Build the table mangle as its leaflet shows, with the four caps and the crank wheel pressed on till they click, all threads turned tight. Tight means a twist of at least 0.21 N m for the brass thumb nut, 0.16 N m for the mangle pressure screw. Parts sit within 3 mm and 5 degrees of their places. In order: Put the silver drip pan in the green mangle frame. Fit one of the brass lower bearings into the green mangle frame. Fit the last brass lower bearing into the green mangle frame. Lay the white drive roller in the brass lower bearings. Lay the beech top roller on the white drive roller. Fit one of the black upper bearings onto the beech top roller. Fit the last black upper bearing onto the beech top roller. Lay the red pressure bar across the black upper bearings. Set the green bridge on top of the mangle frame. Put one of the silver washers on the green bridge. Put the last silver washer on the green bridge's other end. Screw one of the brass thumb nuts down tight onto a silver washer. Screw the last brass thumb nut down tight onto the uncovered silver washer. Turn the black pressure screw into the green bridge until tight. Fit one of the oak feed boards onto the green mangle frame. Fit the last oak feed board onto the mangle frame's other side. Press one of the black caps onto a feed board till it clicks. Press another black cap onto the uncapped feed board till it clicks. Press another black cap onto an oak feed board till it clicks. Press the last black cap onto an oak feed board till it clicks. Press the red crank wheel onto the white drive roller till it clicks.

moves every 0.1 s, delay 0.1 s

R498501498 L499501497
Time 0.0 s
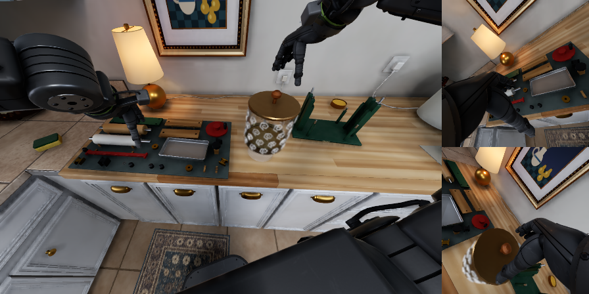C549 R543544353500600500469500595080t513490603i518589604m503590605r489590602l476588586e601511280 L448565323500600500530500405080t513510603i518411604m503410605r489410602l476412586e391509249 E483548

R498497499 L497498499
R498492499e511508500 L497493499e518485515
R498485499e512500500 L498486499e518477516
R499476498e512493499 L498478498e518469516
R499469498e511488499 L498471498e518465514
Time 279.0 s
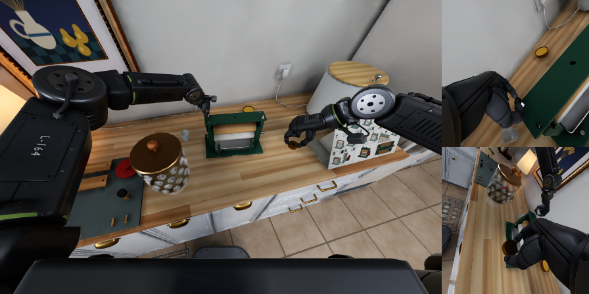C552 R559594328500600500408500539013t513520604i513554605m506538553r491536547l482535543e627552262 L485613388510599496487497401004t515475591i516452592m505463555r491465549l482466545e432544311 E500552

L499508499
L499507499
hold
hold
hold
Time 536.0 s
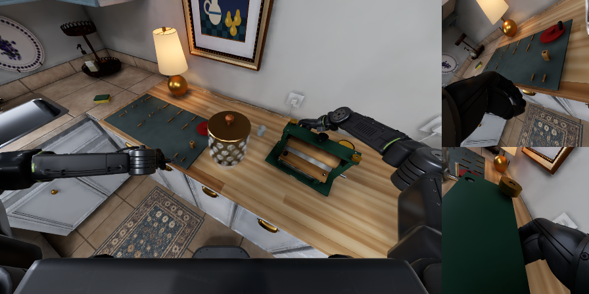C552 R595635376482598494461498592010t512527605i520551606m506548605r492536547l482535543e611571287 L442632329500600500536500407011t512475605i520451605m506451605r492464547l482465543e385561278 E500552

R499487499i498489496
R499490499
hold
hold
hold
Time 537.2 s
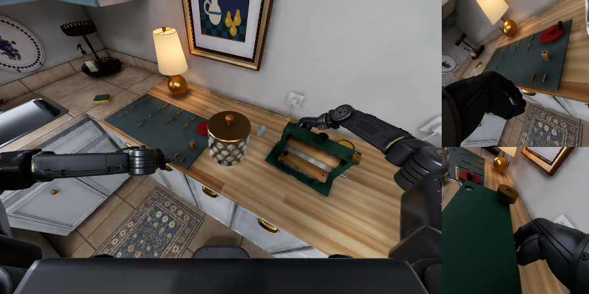C552 R595633376482598495461498592010t513527605i521551606m506547606r492536547l482535543e612570286 L442632329500600500536500407011t512475605i520450606m505451605r492464547l482465543e385561278 E500552

R499506499
R499506499
R499506498
R499506498
R500506498t502513496
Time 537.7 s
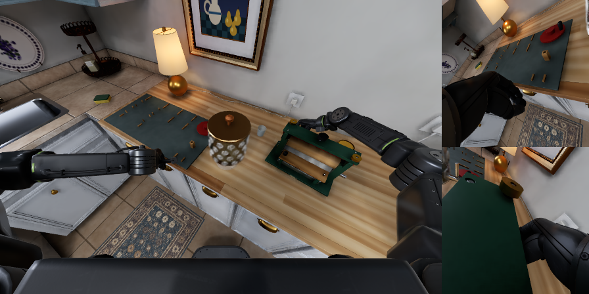C552 R595636376482598495461498592009t513527605i521551606m506547605r492536547l482535543e611571287 L442632329500600500536500407011t512474604i520450606m505450606r492464547l482465543e385561278 E500552

R500499499t502515495i497488495m499497498
R500498499
hold
Ri498488496m500497499
hold
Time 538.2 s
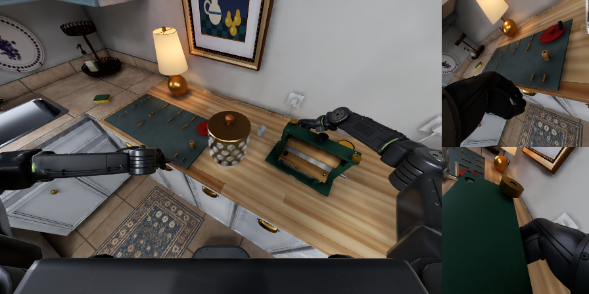C552 R595636376482598494461498592009t512527604i519551605m505547605r492536547l482535543e611571287 L442632329500600500536500407011t512474604i520450606m505450606r492464547l482465543e385561278 E500552

hold
R500495498t502511497i498489496m500498499
R500492498
R500489498
R499488498500500499500t502512497
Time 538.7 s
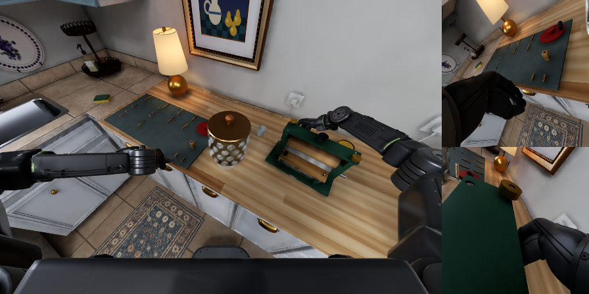C552 R595634376482598495461498592009t512527605i519551606m505547605r492536547l482535543e611571287 L442632329500600500536500407011t512474604i520450606m505450606r492464547l482465543e385561278 E500552

R499490499
hold
hold
hold
hold
R499500498
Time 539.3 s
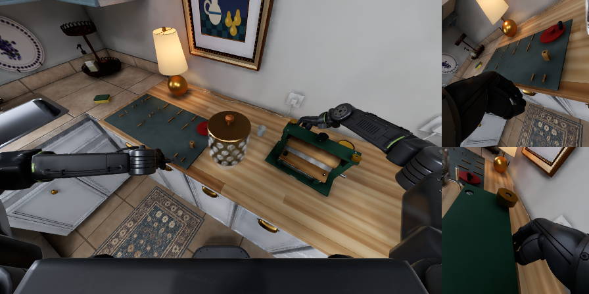C552 R595632376483598494461498592010t512527605i519551606m505547605r492536547l482535543e612569286 L442632329500600500536500407011t512474604i520450606m505450606r492464547l482465543e385561278 E500552

R499502498
R499505498 Lt504484495i498513495m500506498
R498506499501500499500
R498506499
R498506499
R499506499
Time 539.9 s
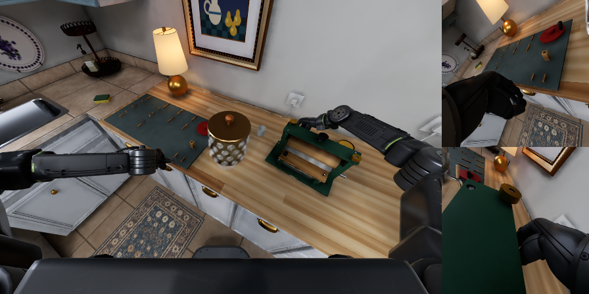C552 R594634376483599495461498592010t512527605i519551606m505547605r492536547l482535543e612570286 L442632329500600500536500407011t513474605i521451606m505451606r492464547l482465543e385561278 E500552

R499506499
R500506498
R500506498
R500499499t502514496
Rt502515495i499489496m500498499
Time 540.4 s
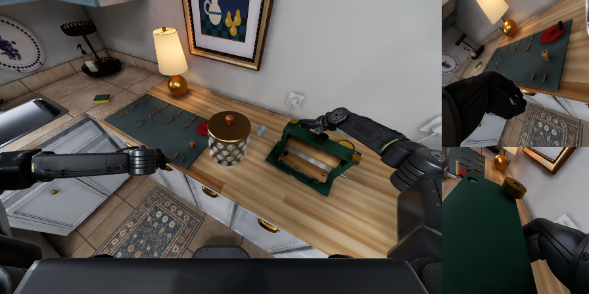C552 R594636376484599495461498592009t512527605i519551606m505547605r492536547l482535543e611571287 L442632329500600500536500407011t513474605i521451606m505451606r492464547l482465543e385561278 E500552

R500499499
hold
Ri497488496m500497499
hold
Rt503512496i497489496
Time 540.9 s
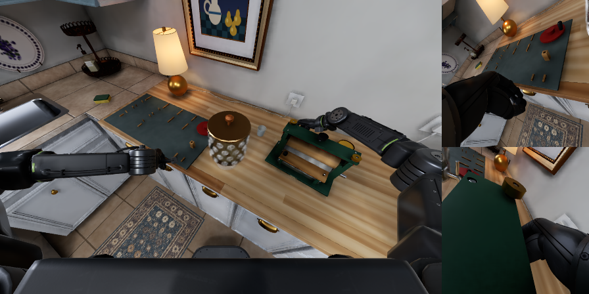C552 R594636376484599495461498592009t511528604i521551606m505548605r492536547l482535543e611571287 L442632329500600500536500407011t513474605i521451606m505451606r492464547l482465543e385561278 E500552

R500497498t503511497i498489496
R500493498501500500500
R500489498m500498499
R500487498
R499489498 Lt502484495i496513494m500505497
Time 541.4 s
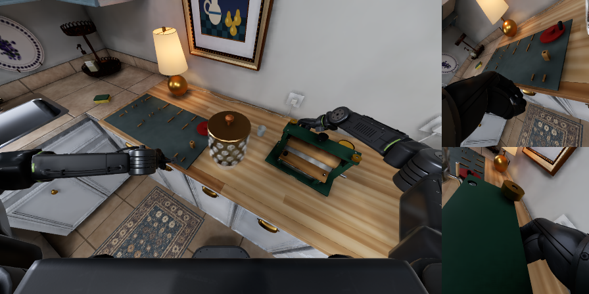C552 R594634376484599496461498592009t511527605i520551606m505547605r492536547l482535543e612570286 L442632329500600500536500407011t513474605i521451606m505451606r492464547l482465543e385561278 E500552

hold
hold
hold
hold
R500501499
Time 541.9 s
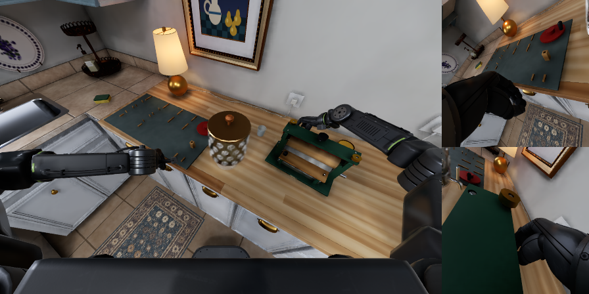C552 R594632376484599496461497592009t511527605i520551606m505547605r492536547l482535543e613569285 L442632329500600500536500407011t512475605i519451605m506451605r492464547l482465543e385561278 E500552

R500503499
R500505500
R500506500
R500506500500500499500
R499506500
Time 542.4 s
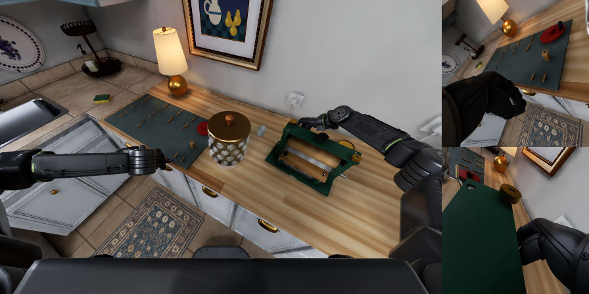C552 R595634376484599496461497592009t511527605i520551606m505547605r492536547l482535543e612570286 L442632329500600500536500407011t512475605i519451605m506451605r492464547l482465543e385561278 E500552

R499506499
R500506499
R500506499
R500506499t504513496
R500499499t504515495i498489496m500497499
